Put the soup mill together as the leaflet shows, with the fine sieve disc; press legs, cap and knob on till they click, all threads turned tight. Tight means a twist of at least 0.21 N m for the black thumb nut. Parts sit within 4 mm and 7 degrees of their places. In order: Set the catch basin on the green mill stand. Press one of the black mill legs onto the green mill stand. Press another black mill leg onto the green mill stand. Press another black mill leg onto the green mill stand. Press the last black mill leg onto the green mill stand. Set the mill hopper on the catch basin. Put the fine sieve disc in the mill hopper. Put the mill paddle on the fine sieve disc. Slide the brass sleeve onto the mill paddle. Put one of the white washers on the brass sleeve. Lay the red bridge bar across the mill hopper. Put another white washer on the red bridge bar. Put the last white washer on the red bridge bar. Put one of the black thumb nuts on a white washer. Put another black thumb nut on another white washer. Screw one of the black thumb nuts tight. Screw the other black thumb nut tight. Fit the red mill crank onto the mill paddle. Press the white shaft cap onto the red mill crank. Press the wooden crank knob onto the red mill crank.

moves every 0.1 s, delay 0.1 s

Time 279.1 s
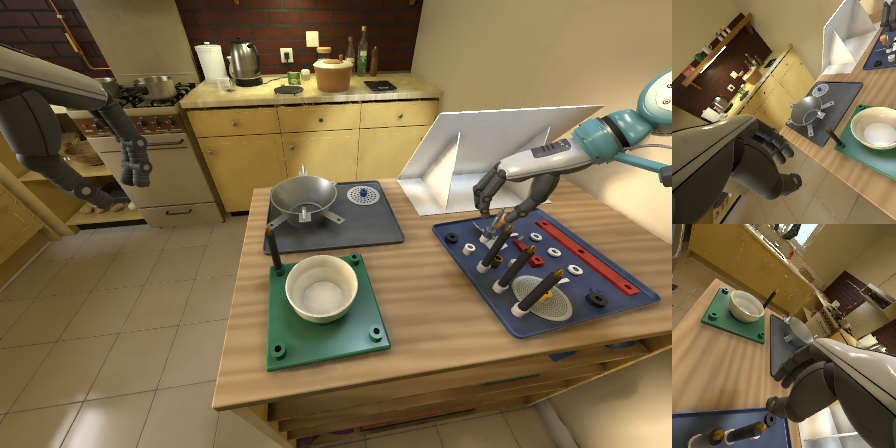C543 R574570333496600501407496537024t516527625i524566625m507566625e625533263 L442536303500600500483500401025t515473624i523434626m506433625e374520262

R523507501
R511504501
R503501501
hold
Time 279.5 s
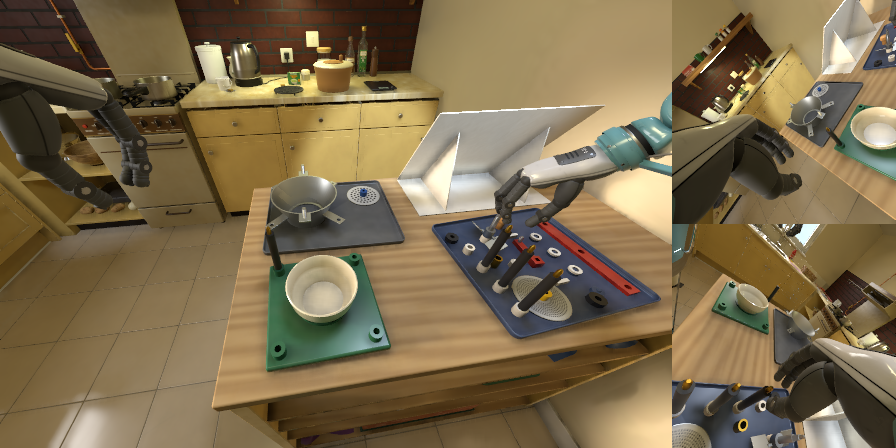C543 R582572334497600501407497536024t516527625i524566625m507566625e627535260 L442536303500600500483500401025t515473624i523434626m506433625e374520262

R500500500
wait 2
R495508498
R491518497
R493529498
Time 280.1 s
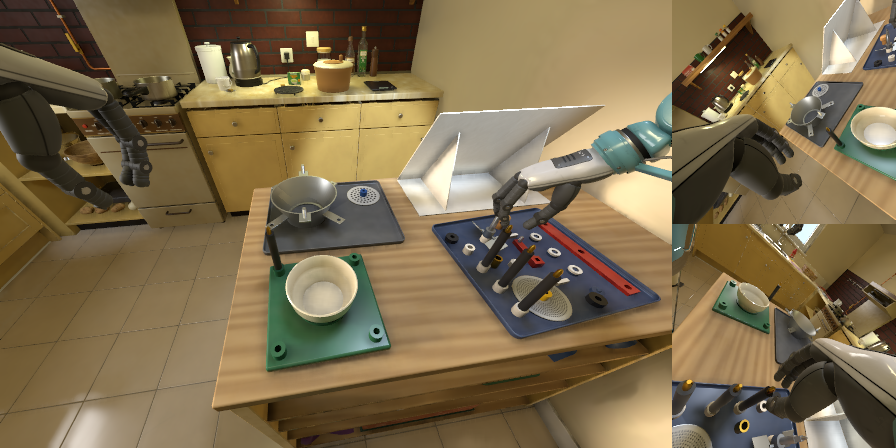C543 R581575333497600501407497536024t516527625i524566625m507566625e627536260 L442536303500600500483500401025t515473624i523434626m506433625e374520262

R498535499501501501500t500504500i500497500m499497500
R500532500t500506500i500495500m499494500e502508497
R500524500i500495500e501504498
R499513500t499505500i500495500m500494500
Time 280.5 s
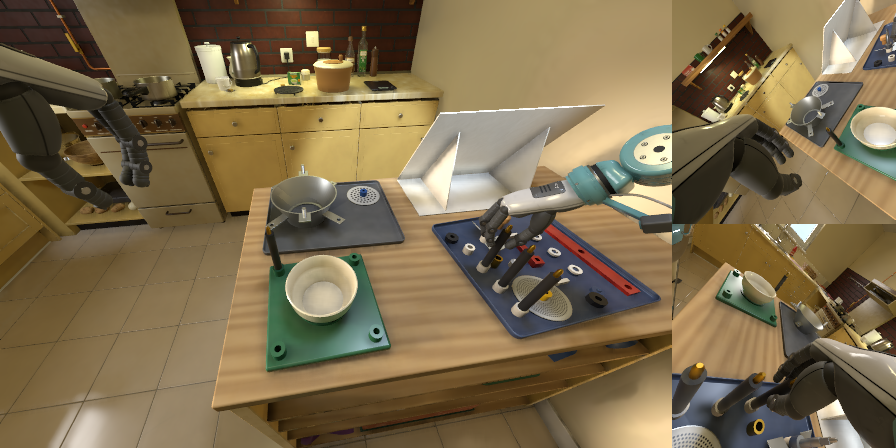C543 R580588333496600501407496537016t516531625i524562625m506562626e628540259 L442536303499600500483500401025t515473624i523434626m506433625e374520262

Rt499505500i500495500m500495500
Rt499500500i500495500m500499500
Ri500494500
Rt500500499i500494500
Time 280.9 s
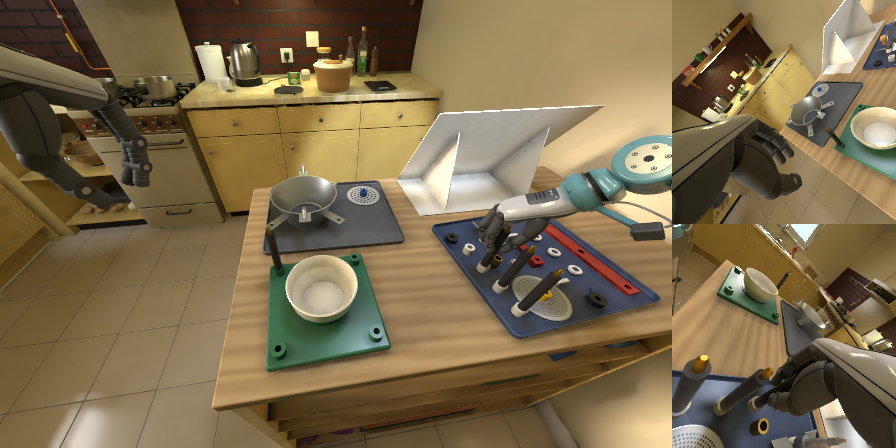C543 R580590333496600502407496537011t515533625i524557626m506559626e628540259 L442536303500600500483500401025t515473624i523434626m506433625e374520262

Rt501506499i499498499m500497499
R501499500t502513497i498497498m500494498
R501491500t502515496i498497498
R498482499t502515495i499494497m500493497
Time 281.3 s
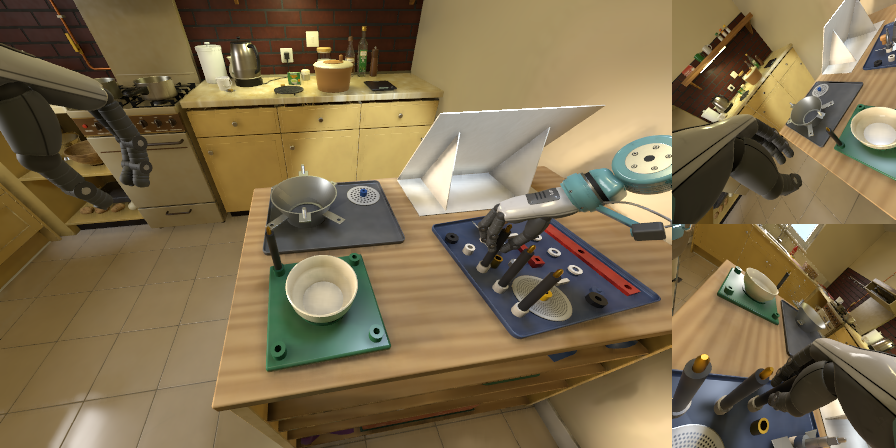C543 R580589333496600501407496537008t515534625i524556626m506559626e628540259 L442536303500600500483500401025t515473624i523434626m506433625e374520262

R485479494t501514495i499493497
R471481488m500492496
R460483483
R453486480t501514495m499492496e498491503
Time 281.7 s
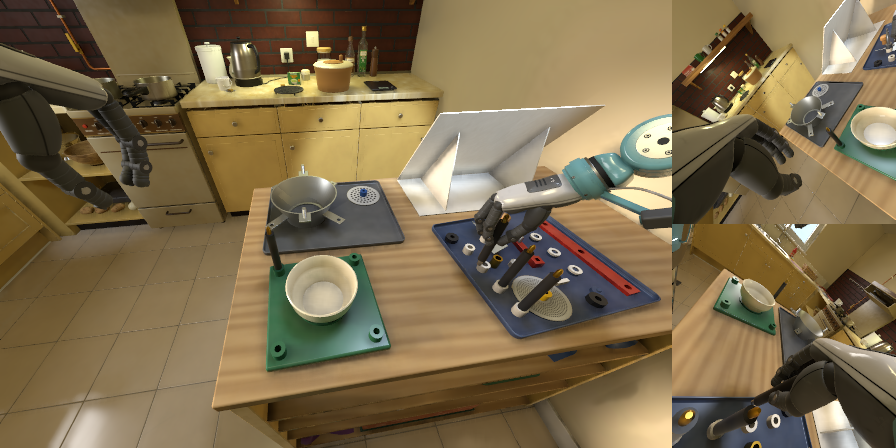C543 R572581329496600502407496537007t515535624i524555625m507559626e628538259 L442536303500600500483500401025t515473624i523434626m506433625e374520262

R451487479t501516494i498493497m499491496e496488506
R450488479t501518494i498492497m499490496
R450488479
R450489479
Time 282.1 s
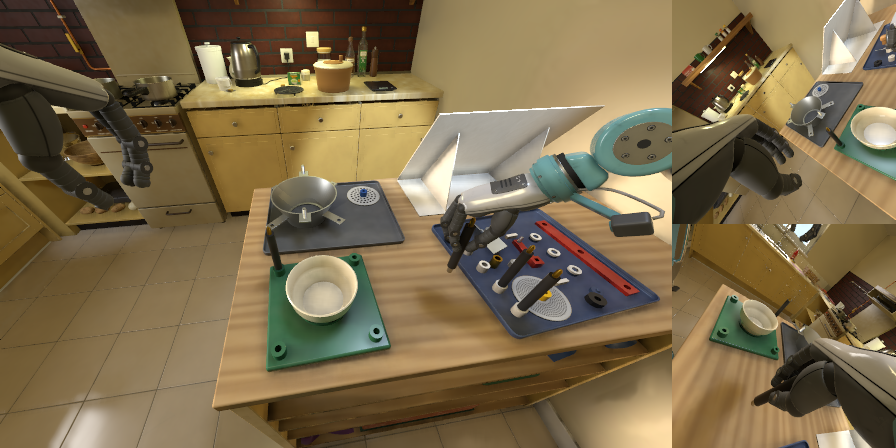C543 R551576320497600502407496537007t515535624i524555625m506558626e626534262 L442536303499600500483500401025t515473624i523434626m506433625e374520262

R450489479m500490495
R450490479e483484522
R450490479e479480524
R450491478e474479525
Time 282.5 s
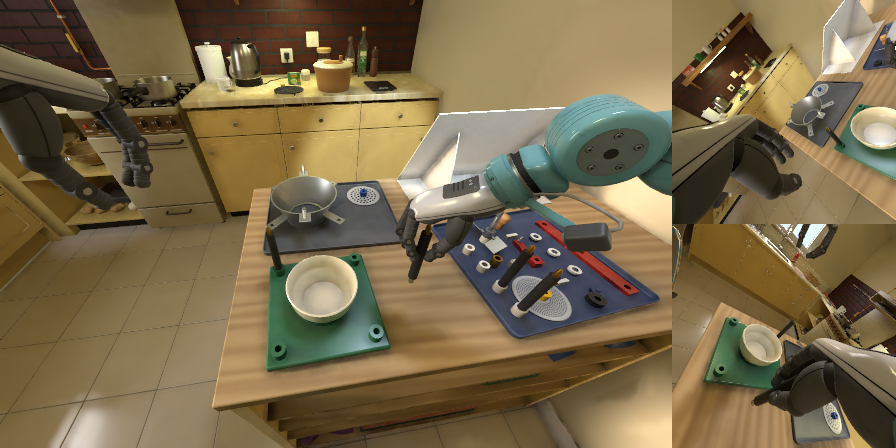C543 R530572311497600502407496537007t515535624i524555625m507559626e620529270 L442536303499600500483500401025t515473624i523434626m506433625e374520262

R450492478e469479526
R450492479
R449493479
R449495478
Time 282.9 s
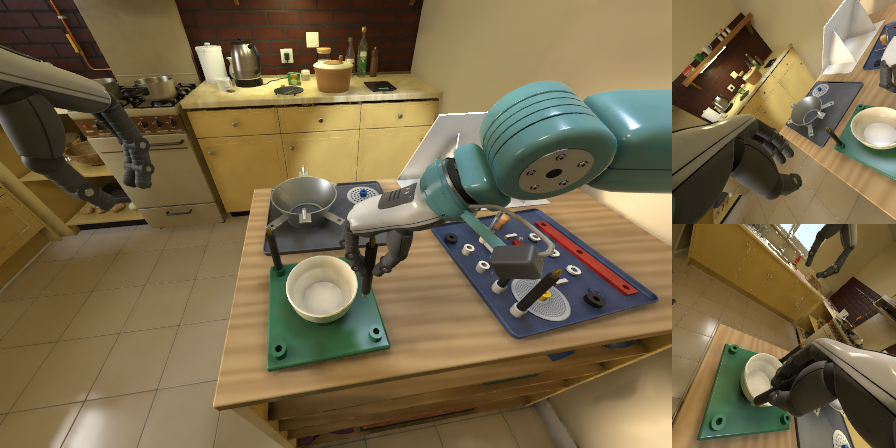C543 R508569302497600502407497537007t515535624i524555625m507559626e606520282 L442537304499600500483500401025t515473624i523434626m506433625e374520262

R449498478e453480520
R450501479e451482517
R452510480e450490516
R457518481501500501500
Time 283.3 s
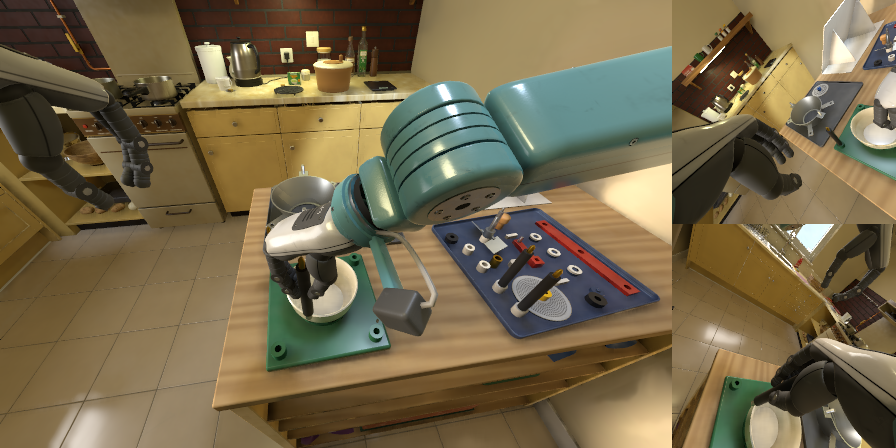C543 R487568292497600502407497537007t515535624i524555625m507559626e586511290 L442536303499600500483500401025t515473624i523434626m506433625e374520262

R471528487
R485531494500500501500
R495522498
R500511499
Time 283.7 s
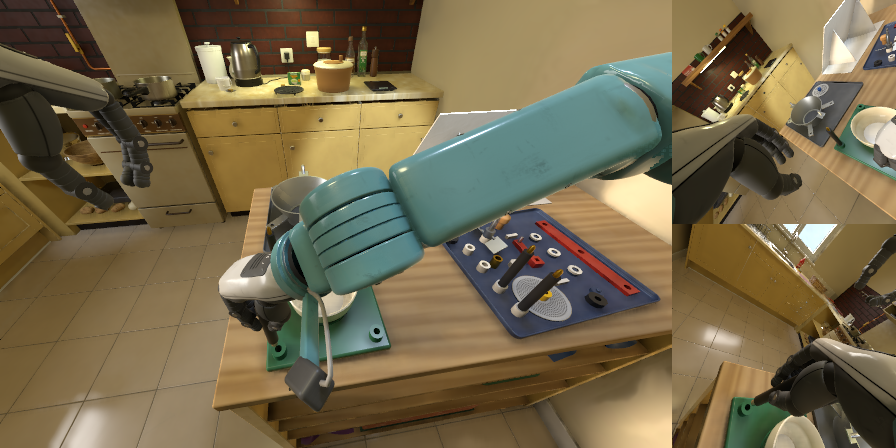C543 R476579287496600502407496537007t515535624i524555625m507559626e569514296 L442536303499600500483500401025t515473624i523434626m506433625e374520262

hold
R500501500
R500500501
hold
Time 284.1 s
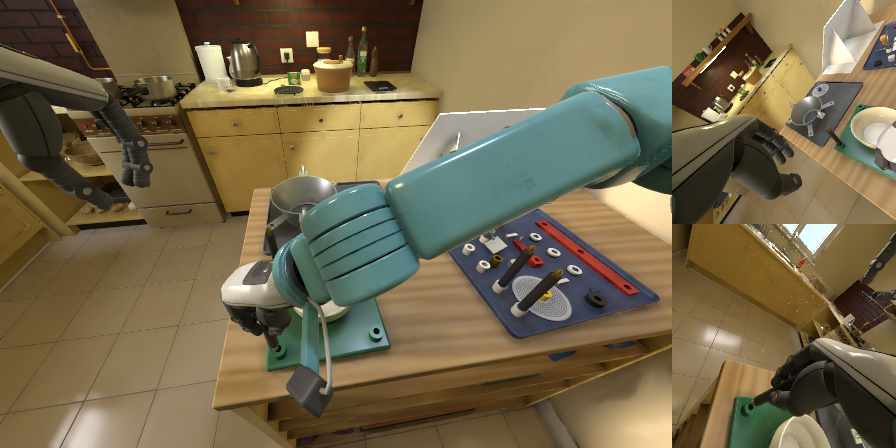C543 R475581287496600502407496537007t515535624i524555625m507559626e569516297 L442536303500600500483500401025t515473624i523434626m506433625e374520262

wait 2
R500503501500500498500
R500506501499500496500
R500507501
R500506501
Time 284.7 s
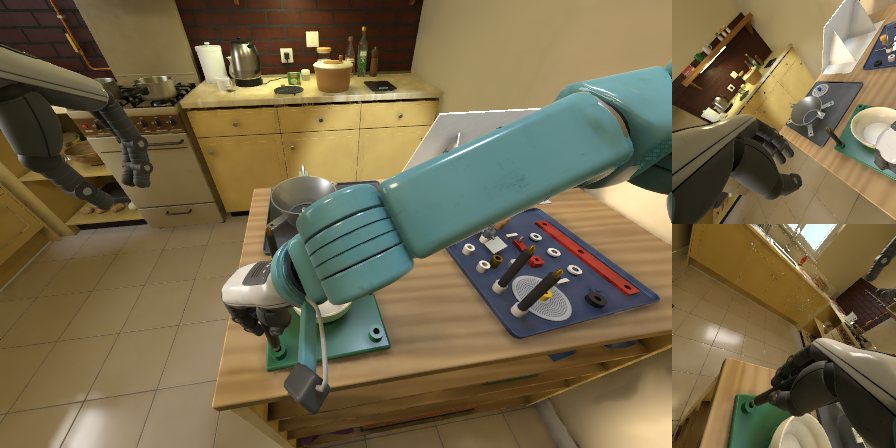C543 R476582288499600501407498537007t515535624i524555625m507559626e568516297 L442536303500600500483500401025t515473624i523434626m506433625e374520262

R500505500m499489494
R500504500
hold
hold
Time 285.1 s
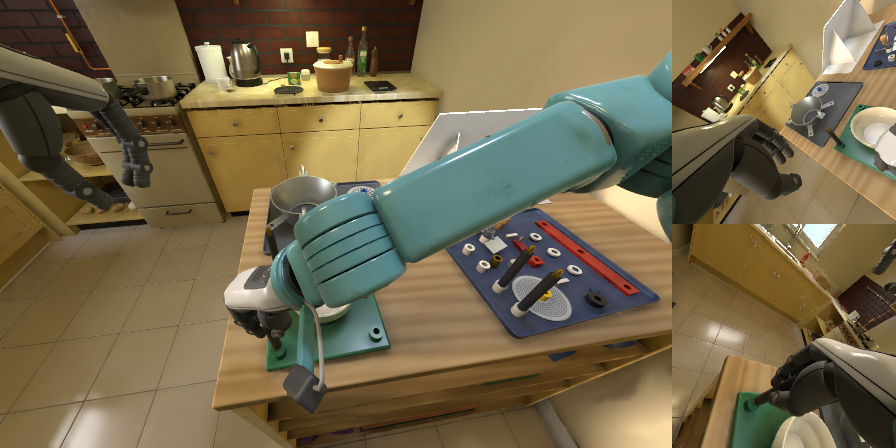C543 R476584288499600501407499537007t515535624i524555625m507558625e567517297 L442536303500600500483500401025t515473624i523434626m506433625e374520262

hold
R500503500t502524490i497490496m498487493
R500505500t502525490i497489496m498486493
R500506500e498500500
R500507500
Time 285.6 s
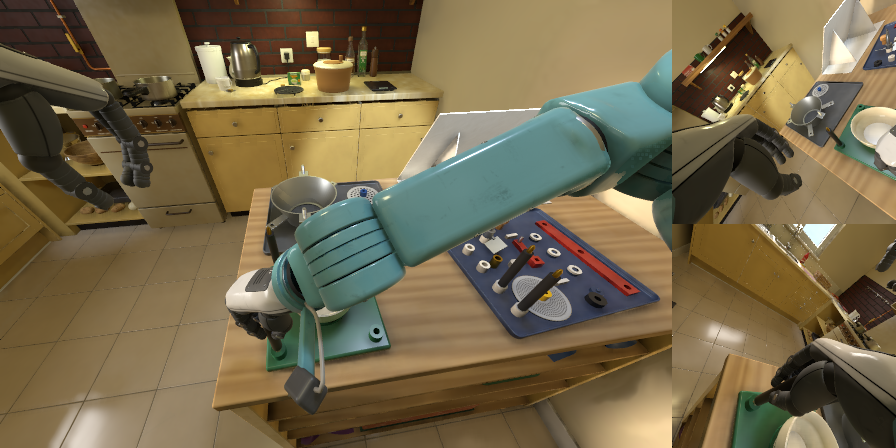C543 R476586288499600501407499537006t516536624i524555625m505558625e567518298 L442536303500600500483500401025t515473624i523434626m506433625e374520262

R500507500
R500508500
R500510500
R501512500
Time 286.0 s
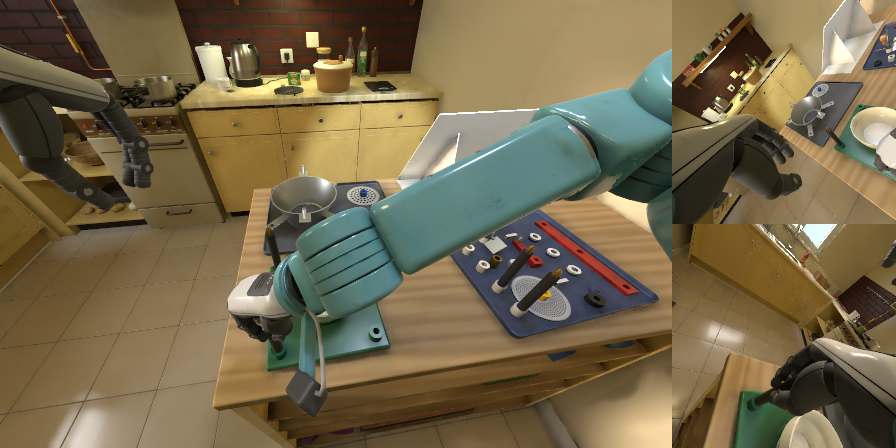C543 R475588288499600501407498537005t516537624i524554625m504558625e566519298 L442536304499600500483500401025t515473624i523434626m506433625e374520262

R501514501500500499500t502524489i497489495m501488494
R500515502
R500515502
hold
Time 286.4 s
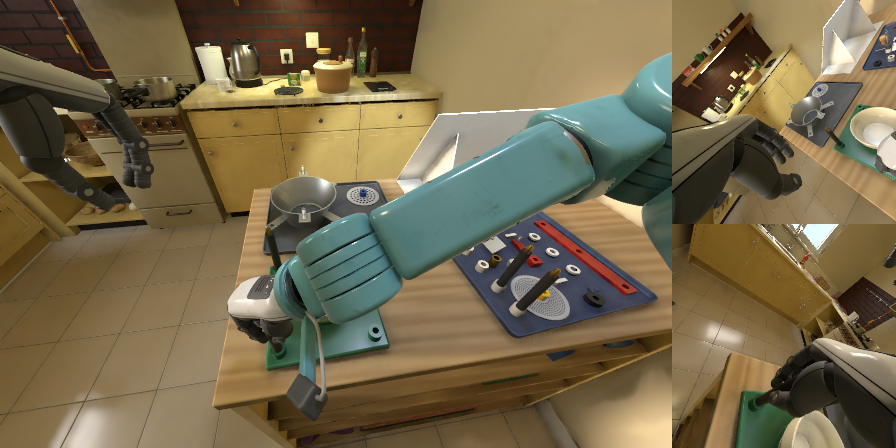C543 R475589288498600502407498536005t516535624i524553624m505557624e566520299 L442536304499600500483500401025t515473624i523434626m506433625e374521262

R501514502
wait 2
R501510502
R501505502
R501502502
R500500502
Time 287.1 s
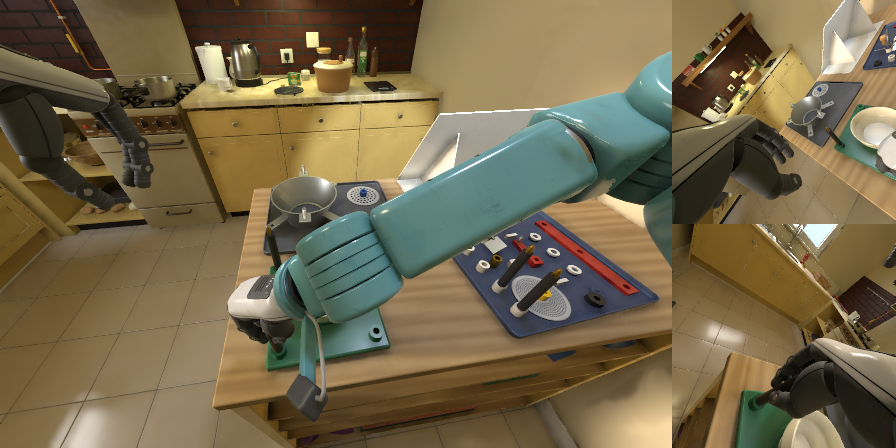C543 R476588288499600502407499536005t516535624i524553624m506557624e566520298 L442536304500600500483500401025t515473624i523434626m506433625e374520262

R500499502
R500498502
R500497502
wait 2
R500498502t501513496i498494498m500493497
Rt500499500i500499500m500499500
Ri500501500m500501500
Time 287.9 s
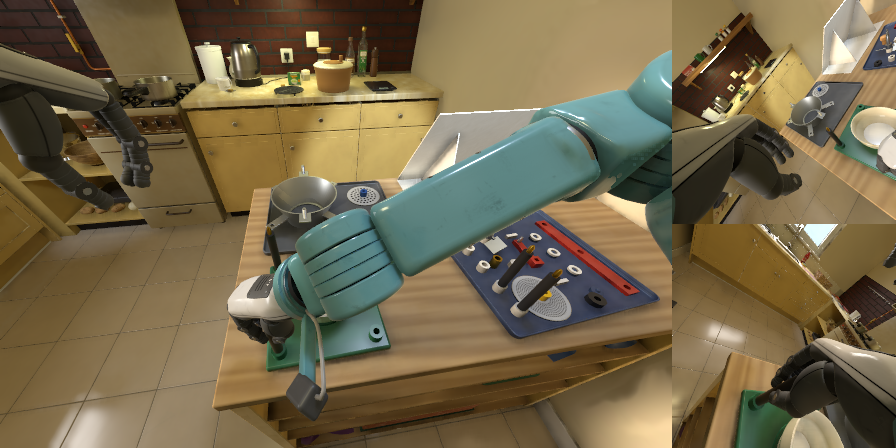C543 R476588287500600501407499536006t516536624i524554625m506558625e566519298 L442536303500600500483500401025t515473624i523434626m506433625e374520262

Rt500499500i500501500m500502500
Rt500499500i500502500m500503500
Rt500498500i500503500m500503500
Rt499497499i500507499m500503500
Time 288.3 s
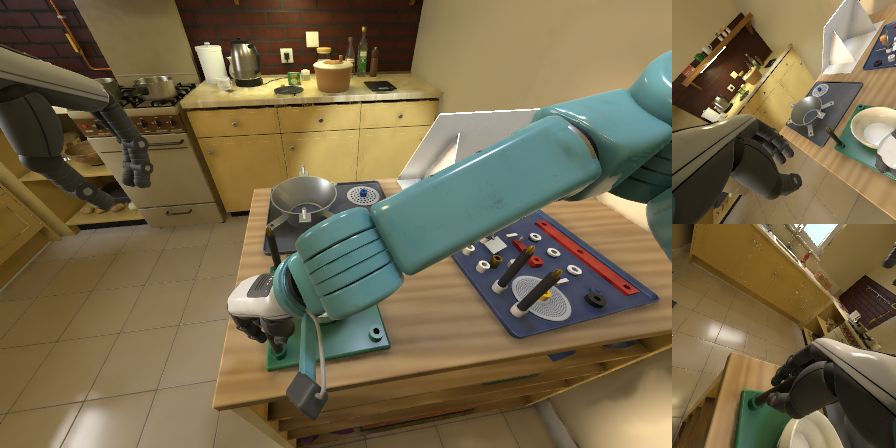C543 R476587288500600501407499536011t517532624i524557625m506560625e566519298 L442536304500600500483500401025t515473624i523434626m506433625e374520262

Rt498497499i500508499
Rt499498500i499505500m500502500
Rt499500501
R500494500
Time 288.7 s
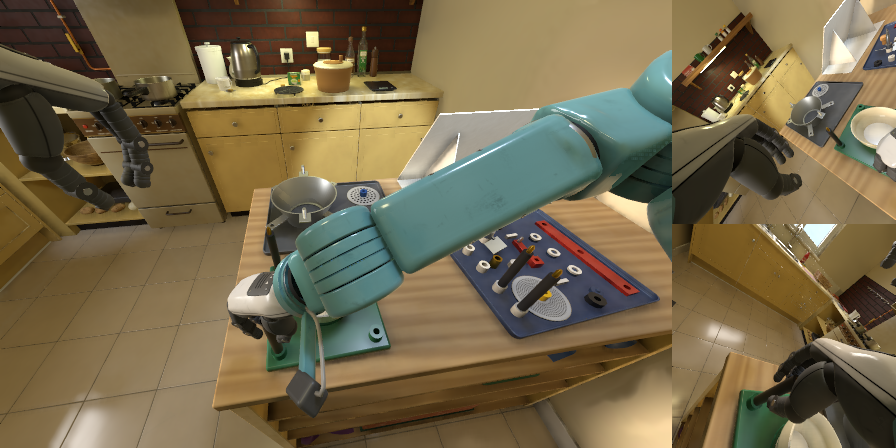C543 R476587288500600501407499537020t515529624i524564625m506563625e567519298 L442536304500600500483500401025t515473624i523434626m506433625e374520262

R500482500
R500469500m501500500
R500460500e506473488
R509460503500498500500t500498500i500502500m500502500e517477487
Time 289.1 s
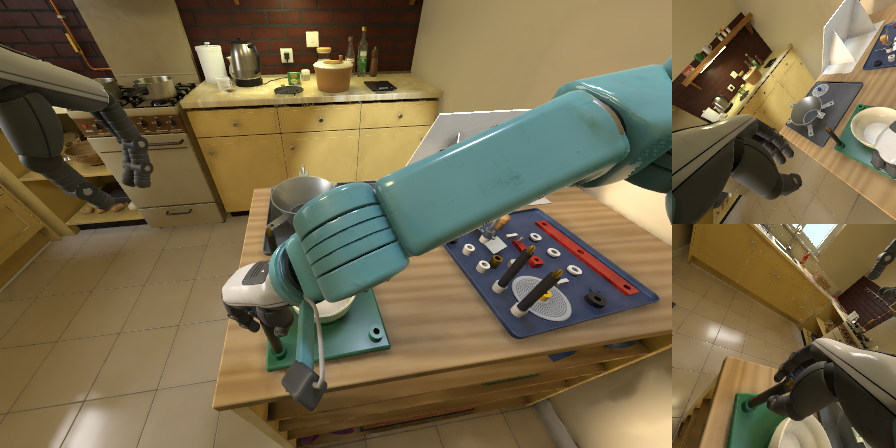C543 R476580288499600502407499537020t515530625i523564625m506564625e568515296 L442536304500600500483500401025t515473624i523434626m506433625e374520262

R524466507500495500500e534491489
R539476512500493500500m500502500e548503489
R548486515499493500500t500499500
R553494516499492500500
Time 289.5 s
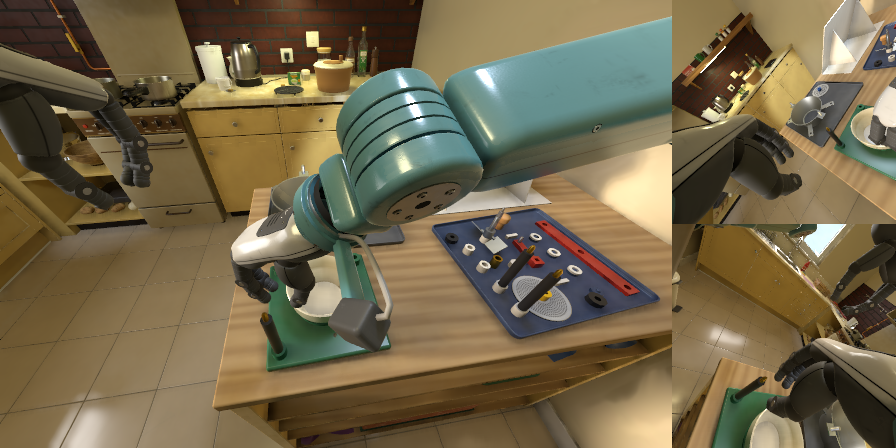C543 R485565291499600502405499531023t515528625i523566625m506566625e581509291 L442536303500600500483500401025t515473624i523434626m506433625e374520262

R554498517500492500500
R555500517500492500500
R555501517500492500500
R554502517500492500500e537522474
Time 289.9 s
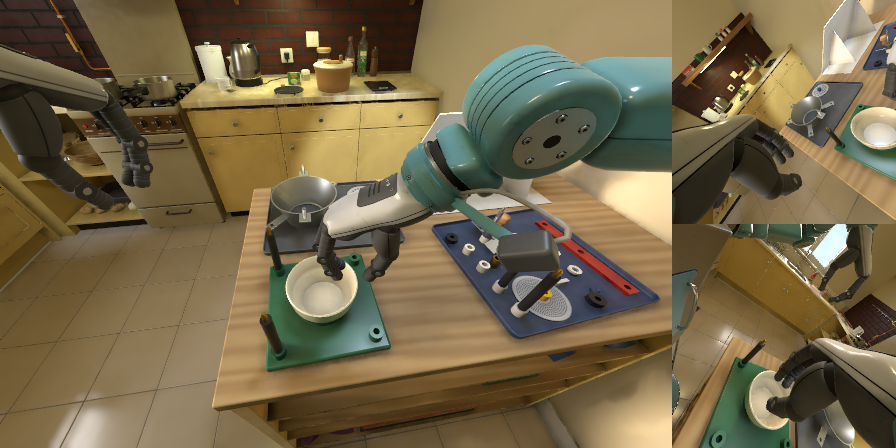C543 R508563298498600501402498520024t515528625i523566625m507566625e604520284 L442536303500600500483500401025t515473624i523434626m506433625e374520262

R554503517500491499500e531518474
R554504517500491499500e526517475
R554504517499492499500
R554505517499492499500
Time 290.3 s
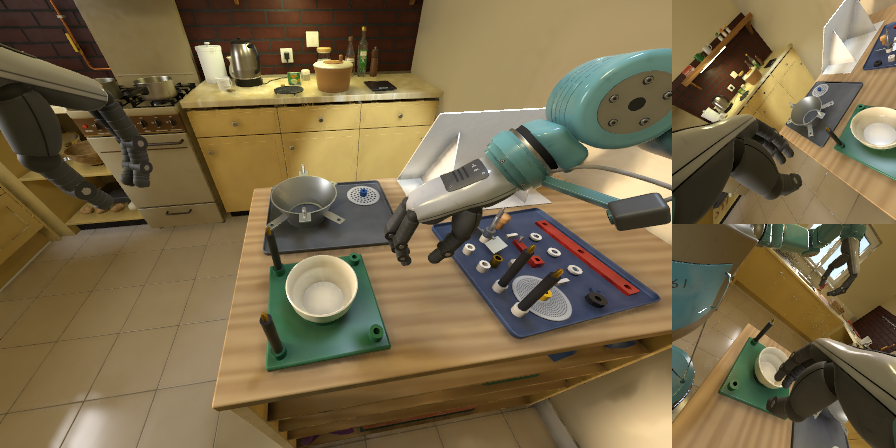C543 R531564305497600501400497507024t515528625i523566625m507566625e618529272 L442536303500600500483500401025t515473624i523434626m506433625e374520262

R554506517500492500500
R554507517500492500500
R554507517500492499500e507504489
R554508517500492499500
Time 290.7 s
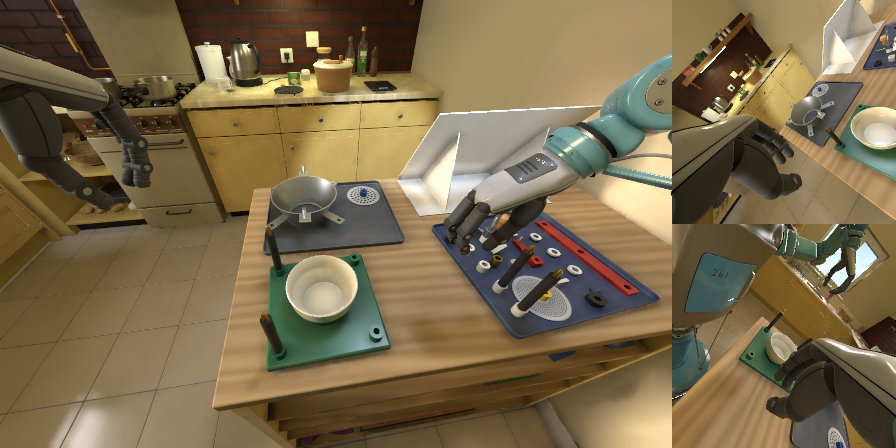C543 R554566312496600500400496496024t515528625i523566625m507566625e625535264 L442536303500600500483500401025t515473624i523434626m506433625e374520262

R553509517500492499500
R549510516500494499500
R542510514
R530509510
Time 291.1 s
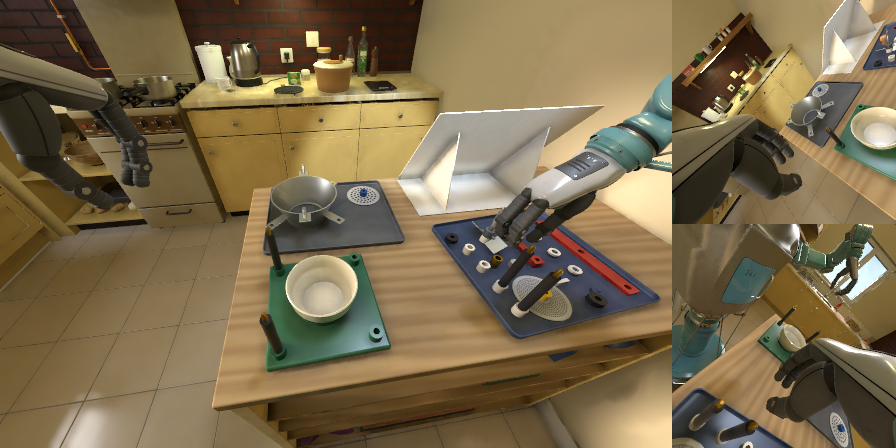C543 R576570319496600500401496485024t515528625i523566625m507566625e626537262 L442536303500600500483500401025t515473624i523434626m506433625e374520262

R516506506
R506503503
hold
R500500500
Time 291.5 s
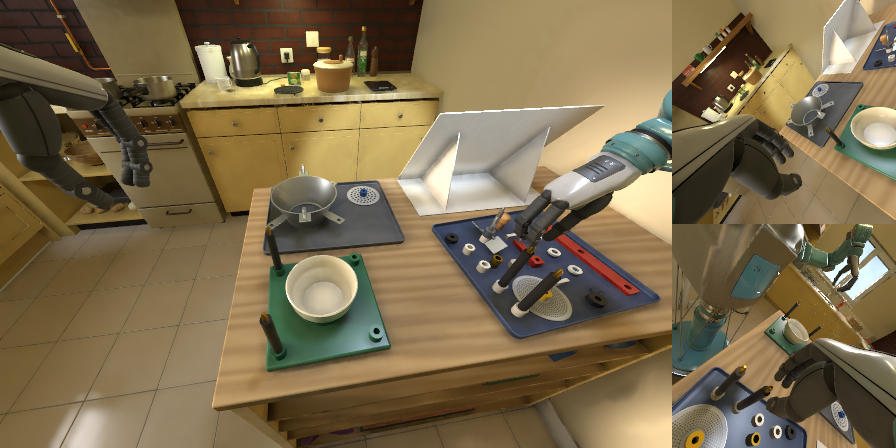C543 R585572322496600500401496485024t515528625i523566625m507566625e626538263 L442536303500600500483500401025t515473624i523434626m506433625e374520262

hold
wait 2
R497508496
R494518493
R495529494
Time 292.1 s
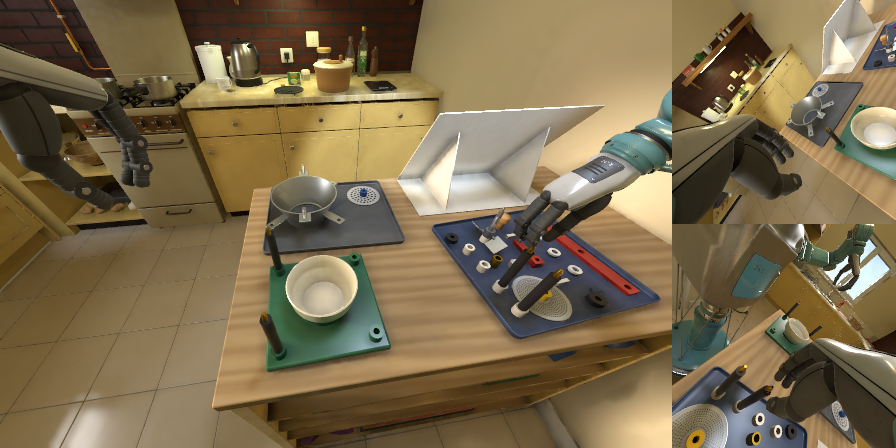C543 R584574322497600500401497485024t515528625i523566625m507566625e626538262 L442536303500600500483500401025t515473624i523434626m506433625e375520262

R498535498t500504500i500498500m500498500e502508497
R500532500t500506500i500496500m500495500e501506498
R500524500
R500514499t500505500i500496500m500495500
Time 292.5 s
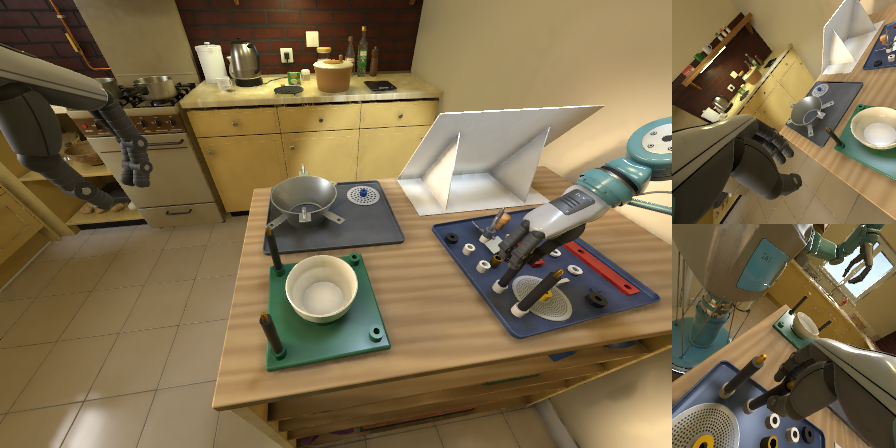C543 R583587320497600500401497485019t515531625i523565625m507564625e627542260 L442536303500600500483500401025t515473624i523434626m506433625e374520262

Rt500505500i500496500m500495500
Rt500501500i500496500m500495500
Ri500496500m500501500
Rt500500499i500496500
